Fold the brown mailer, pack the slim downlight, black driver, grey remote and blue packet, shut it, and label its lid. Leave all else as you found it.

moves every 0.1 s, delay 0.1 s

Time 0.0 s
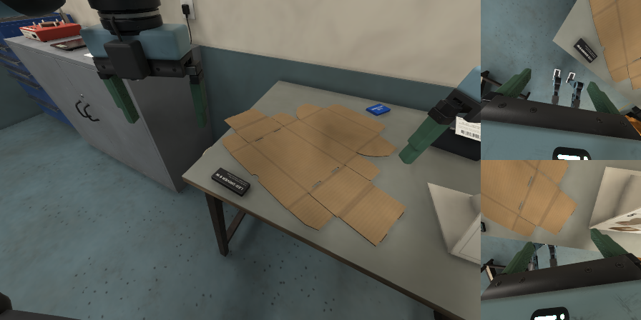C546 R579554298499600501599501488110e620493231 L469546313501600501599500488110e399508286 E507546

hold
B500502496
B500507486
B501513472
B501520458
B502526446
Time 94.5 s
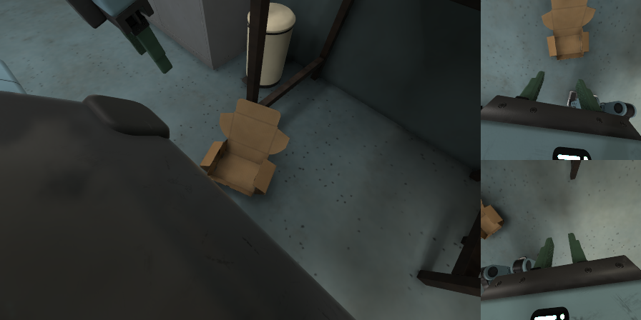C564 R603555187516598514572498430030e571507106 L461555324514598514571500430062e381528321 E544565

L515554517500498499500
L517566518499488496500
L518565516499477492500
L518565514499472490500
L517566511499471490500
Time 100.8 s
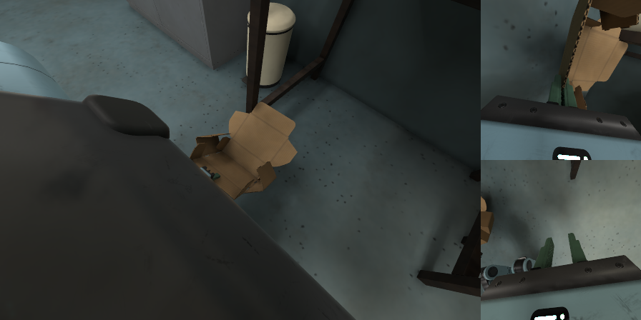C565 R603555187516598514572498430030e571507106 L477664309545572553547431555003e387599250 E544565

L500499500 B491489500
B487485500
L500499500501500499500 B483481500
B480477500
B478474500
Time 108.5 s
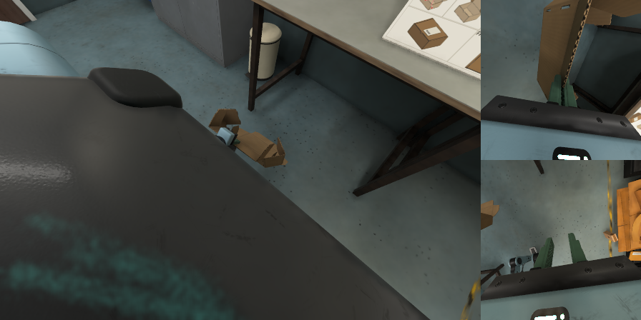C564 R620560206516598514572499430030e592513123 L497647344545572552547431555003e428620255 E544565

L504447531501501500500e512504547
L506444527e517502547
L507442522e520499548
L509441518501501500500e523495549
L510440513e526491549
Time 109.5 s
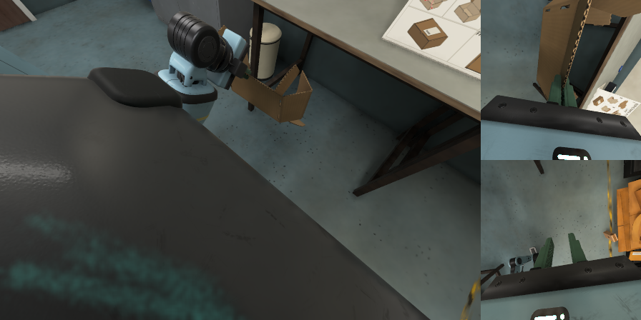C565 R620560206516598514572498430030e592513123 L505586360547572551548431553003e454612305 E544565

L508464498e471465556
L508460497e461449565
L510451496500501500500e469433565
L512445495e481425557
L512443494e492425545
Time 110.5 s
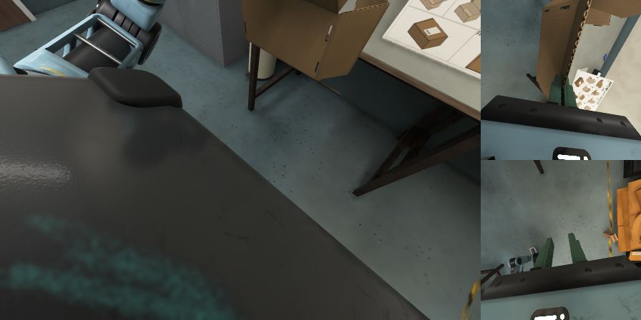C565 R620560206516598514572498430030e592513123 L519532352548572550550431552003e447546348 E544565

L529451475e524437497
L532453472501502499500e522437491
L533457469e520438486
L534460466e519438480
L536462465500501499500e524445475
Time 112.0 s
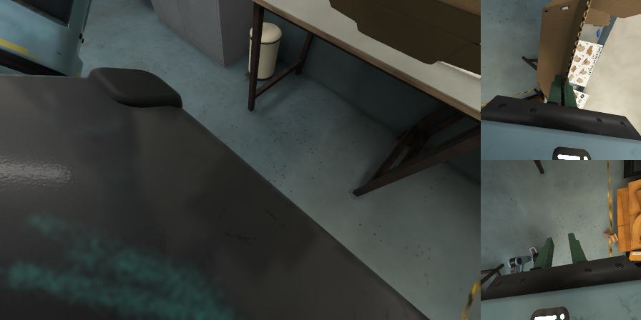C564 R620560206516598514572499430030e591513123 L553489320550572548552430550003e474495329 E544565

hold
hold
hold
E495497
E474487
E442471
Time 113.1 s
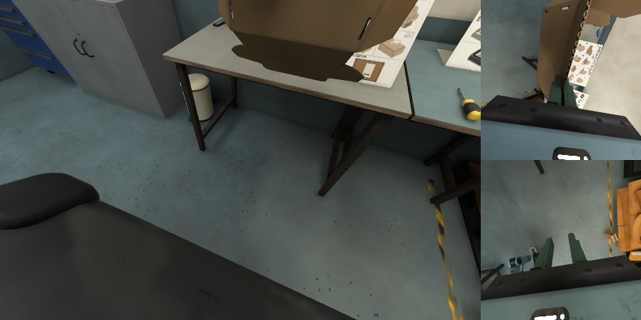C551 R619564263507598520596499472030e632517177 L506493332521572566522430568003e432499303 E516551

hold
hold
hold
hold
hold
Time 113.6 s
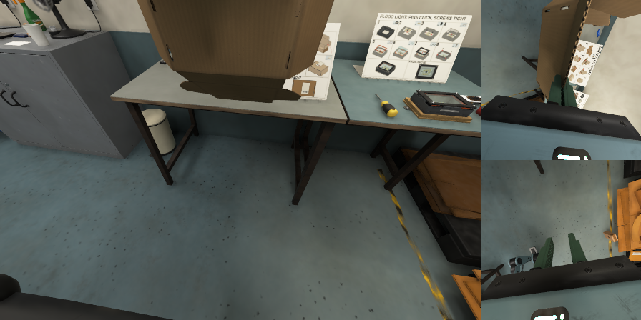C547 R613566278504598521599499486030e638519195 L492495331512572568512431571003e423501292 E508547

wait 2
B501502500
B503504500
B506506500
B508509499
B509512499
B511514499
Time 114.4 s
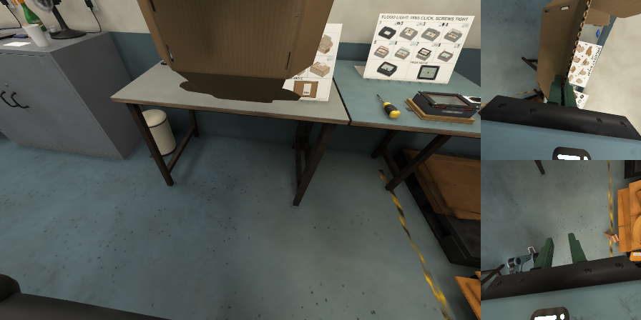C547 R613566278504598521599499486030e638519195 L492495331512572568512431571003e422501293 E508547

B513516500
B515518499
B517521499
B519523499
B521525499
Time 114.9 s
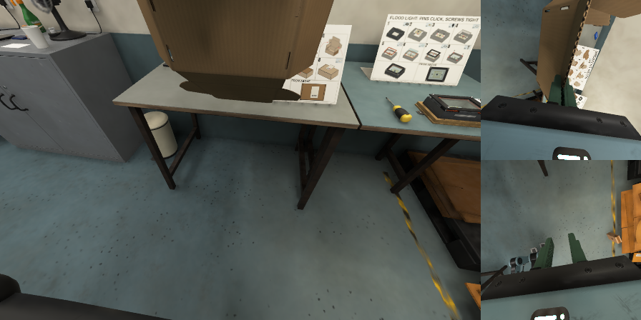C547 R613566278504598521599499486030e637519196 L492495331512572569512430571003e422501294 E508547

B522527498
L500500501 B524529498
B525531498
B526532499
B528533499
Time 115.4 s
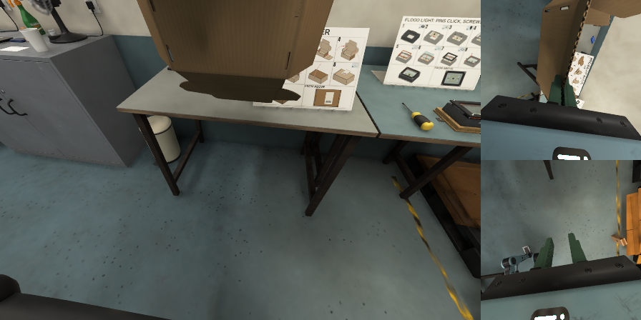C547 R613566278504598521599499486030e637519196 L492495331512572568512430571003e421501294 E508547

B529535498
B530537498
B531538498
B531538498
B532539498
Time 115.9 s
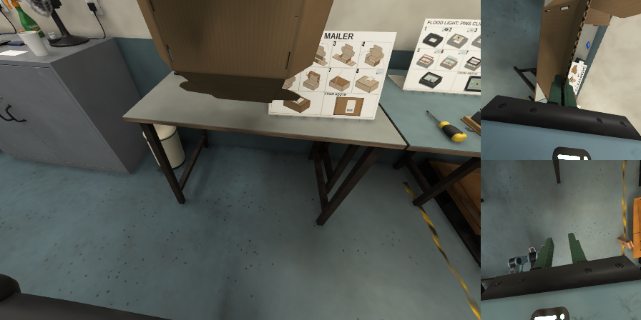C547 R613565278504598521599499486030e637519197 L492495331512572568512430571003e421501294 E508547

B533539498
B533540498
B533540498
B533541498
B533541498
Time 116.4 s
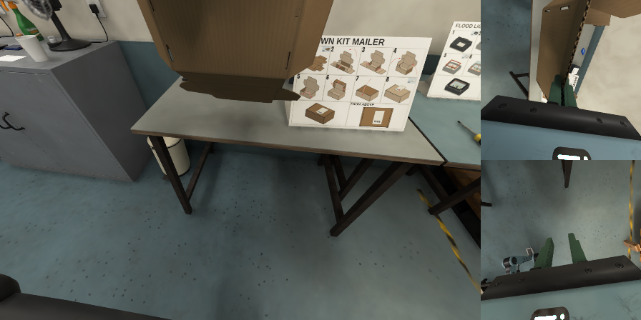C547 R613565278504598521599499486030e637519197 L492495331512572568512431571003e421501294 E508547

B533540498
B533540498
B533539498
B532539498
B531538498
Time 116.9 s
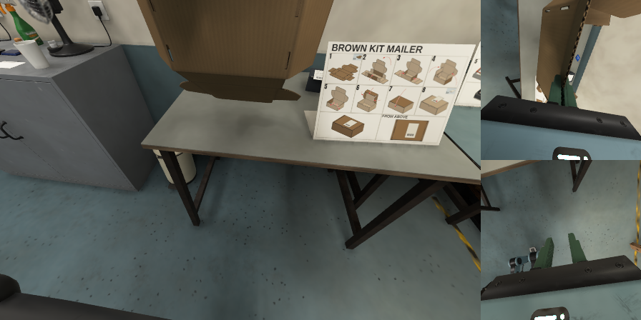C547 R613565278504598521599499486030e637519197 L492495331512572568512431571003e421501294 E508547

B530537498
B530536498
B529535498
B527533498
B526532498
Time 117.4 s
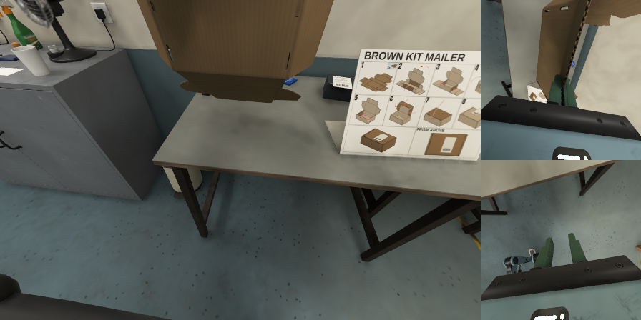C547 R613565278504598521599499486030e637519196 L492495331512572568512431571003e422501294 E508547

B525530499
B523528499
B522526499
B520525498
B518523498
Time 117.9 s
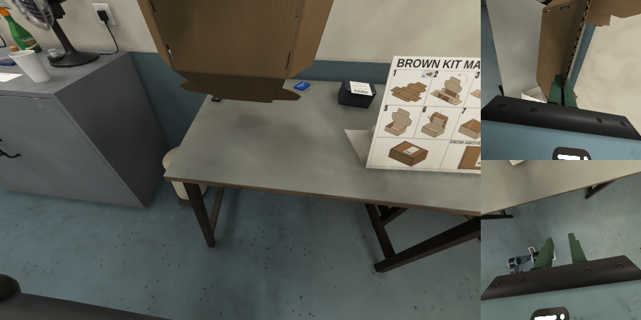C547 R613565278504598521599499486030e637519196 L492495331512572568512431571003e422501293 E508547

B516520499
B515517500
B513515499
B511513499
B509511499
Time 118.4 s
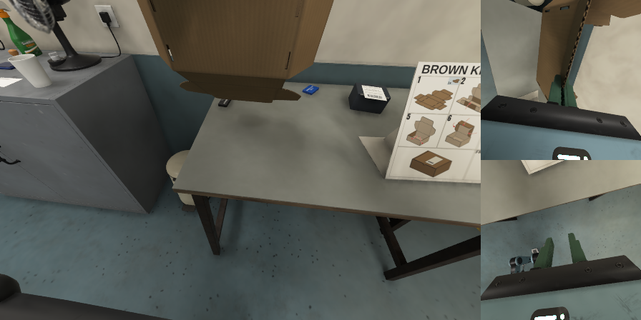C547 R613566278504598521599499486030e638519195 L492495331512572568512431571003e422501293 E508547

B507509500
B504506500
B502503500
hold
hold
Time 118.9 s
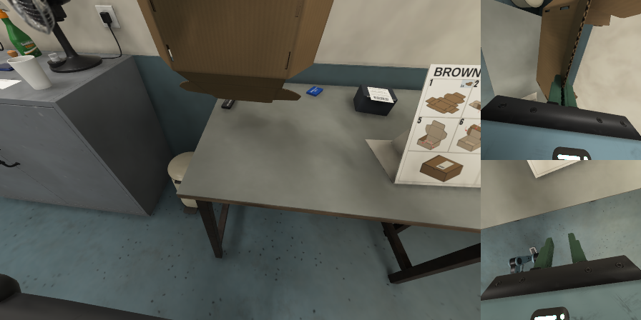C547 R613565278505598521599498486030e639519195 L492495331512572568512431571003e423501292 E508547

hold
hold
hold
B493496500
B480488500
B467479501
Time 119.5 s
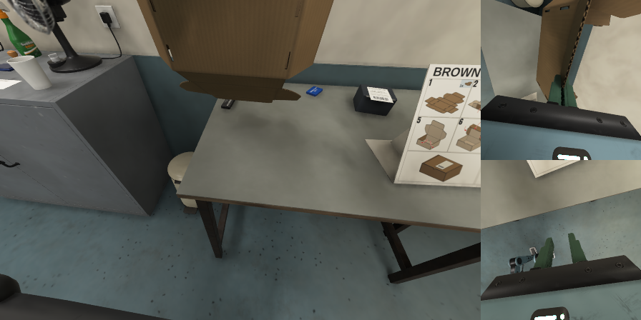C547 R614565278505598520599498486030e640518192 L492495331512572568512431571003e424501289 E508547

B459474501
B457474501
B463478501
B475485501
B490493501
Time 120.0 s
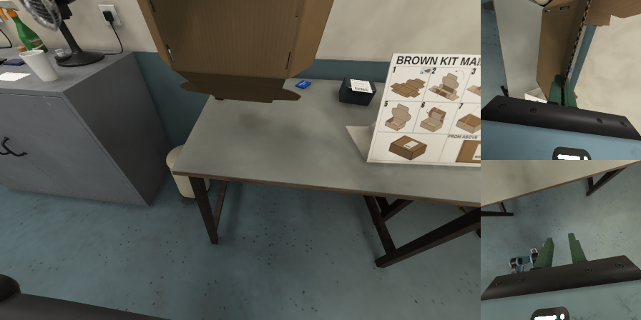C547 R613566278504598521599499486030e639519195 L492495331512572569512430571003e423501292 E508547

hold
hold
hold
hold
hold
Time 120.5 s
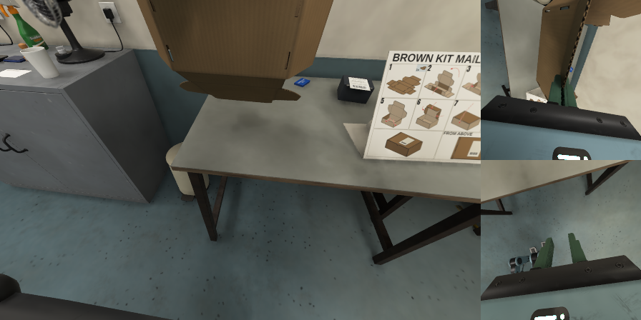C547 R613565278504598521599499486030e639519195 L492495331512572568512431571003e423501292 E508547

hold
hold
hold
hold
L501514526500499500500
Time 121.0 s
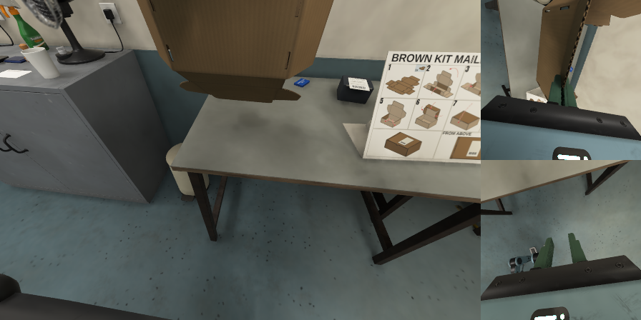C547 R613565278504598521599499486030e638519195 L492495331512572568512430571003e423501292 E508547

L503529553500498500500
L503538566500497500500
L503536560e508521512
L502532536502499500500e500517508
L500530511e492516506
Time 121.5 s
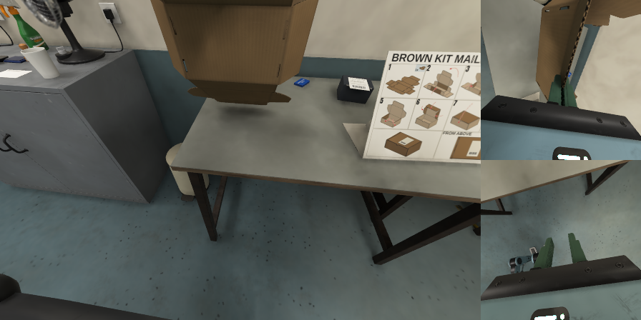C547 R613566278504598521599499486030e638519195 L493511357510573568510431572003e426512298 E508547

L498534491e484519505
L497541481500500500500e481523505
L497543478e482522504
L497543477e483522503
L497542477e486520502
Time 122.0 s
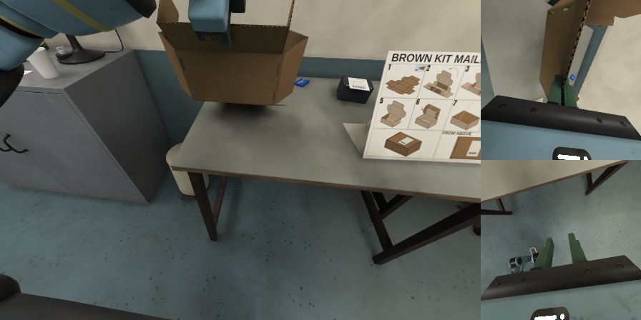C547 R613565278504598521599499486030e639519195 L492531351510571570509430571003e416524301 E508547

L497541477e486519501
L497540477e489519501
L497542477e490519501
L496548477497500501500
L497552477495500501500e496539503
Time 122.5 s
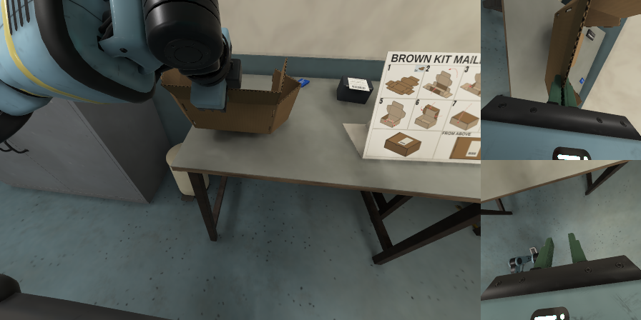C547 R613566278504598521599499486030e639519195 L491554339509572569509430571003e410535301 E508547

L497548474493500501500e501551503
L497543471492500501500e504554501
L497540477491500502500e503543498
L498541488490501502500e501532496
L500542505490500502500e499525495
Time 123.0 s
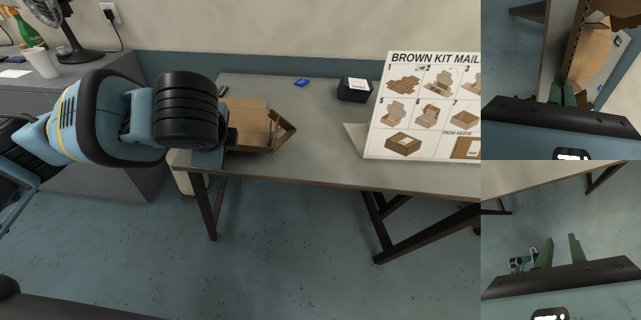C547 R613565278504598521599499486030e638519195 L489578326508580559510441580003e411558301 E508547

L502545518490500502500e501520496
L503541523492500502500e502515497
L502534520495500501500e503512498
L501519511498499501500
hold
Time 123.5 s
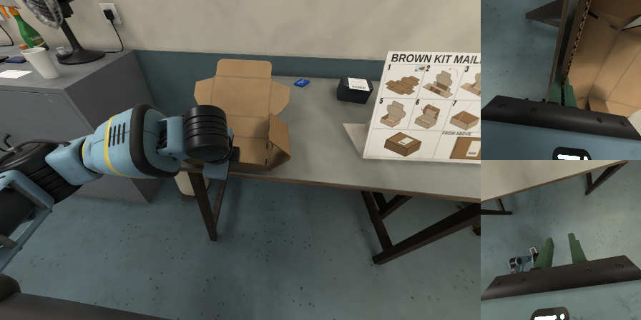C547 R613566278504598521599499486030e639519195 L490598335507588547512452587003e411566299 E508547

L500502501499500501500
hold
hold
hold
R500500501500501501500
R501501502501502502500
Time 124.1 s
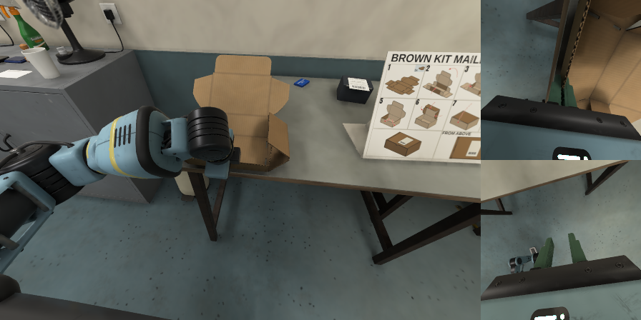C547 R613565278504598521599499486030e639519195 L490598335507588547512452587003e411566300 E508547

R503502504501504503500
R504503506502507505500e504513500
R505504508503510508500e506521500
R505505510503512510500e506523502
R505507513502513512500e506525505
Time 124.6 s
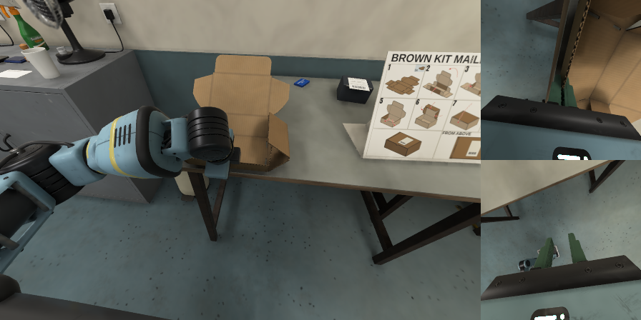C547 R615567281497597525596509473030e641527195 L490598335507588547512452587003e411566300 E508547

R503509516502514513500e506528508
R501510519502515515500e506533511
R499511522501516516500e504535514
R495512526500516517500e503534520 Le501501500
R490513529499515517500e501533525
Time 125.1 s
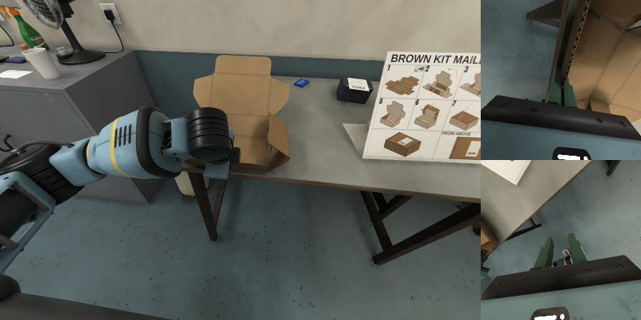C547 R616572290479593530579535449030e643544203 L490598335507588547512452587003e411566300 E508547

R485510534498514517500e498532532
R479511537496513517500e496528536
R473509539495512517500e492524543
R467506541493511515500e489520547
R462503542492510513500e486513549
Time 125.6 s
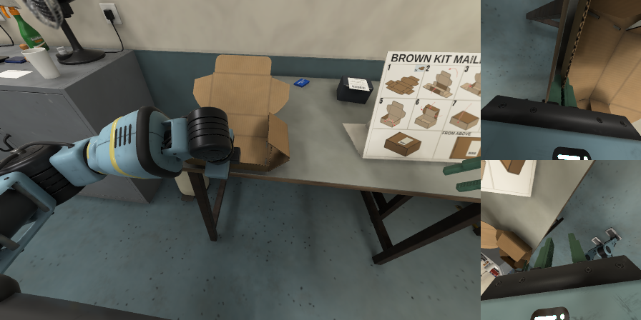C547 R605578309458585532550551430030e640559224 L490598335507588547512452587003e411566300 E508547

R456501541490510511500e482508552
R452499539489509508500e479501552
R450498536488509506500e476494551
R449496532487509503500e473489549
R450495528487510500500e471484546
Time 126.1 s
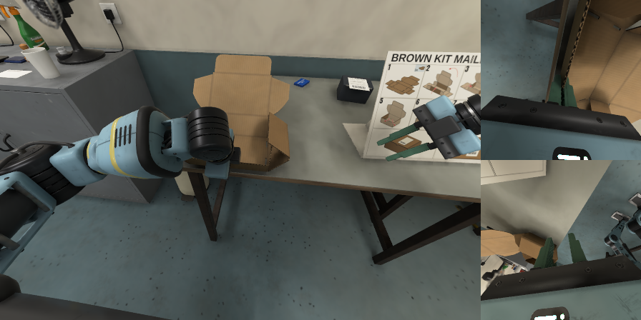C547 R580578330449583522528540413030e628558252 L490598335507588547512452587003e412566300 E508547

R452494525488510498500e470479542
R455493521489510496500e469478537
R459492518491511494500e469477532
R463491516493511493500e470475527
R467491514494510492500e470474523
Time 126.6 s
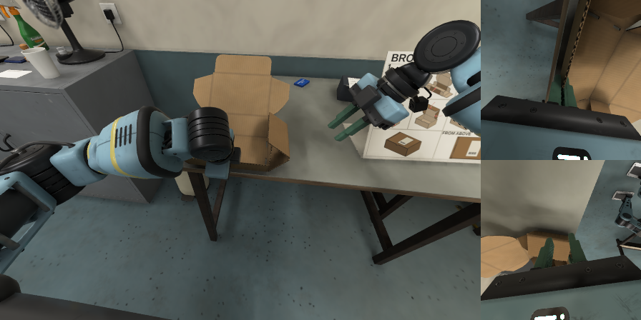C547 R556574342458590513512519403030e611546271 L490598335506588547512452587003e412566300 E508547

R472491512496510492500e472476519
R477490510498509493500e476478514
R482491508498508493500e477480512
R485493506499507494500e480483510
R488494505500506495500e486486506
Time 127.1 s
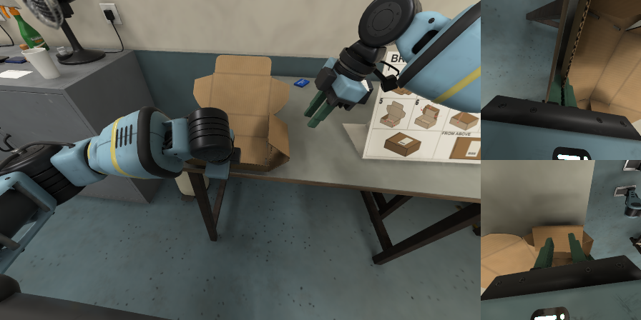C547 R543569347473596512498512401030e598534279 L490598335506588547512452587003e412566300 E508547

R493495504500504496500
R496497503500503498500
hold
hold
R483505511500500500540 L500502503491500501500
